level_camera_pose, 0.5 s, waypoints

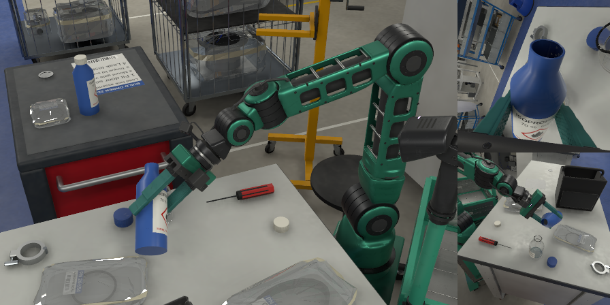R -187 807 891, -72 57 -39, 40 80 45, 64. Camera 1951, 0 59 81, 100 0 0
R453702473428557461540580545064

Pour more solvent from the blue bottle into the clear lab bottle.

R453704476428550451540587529054
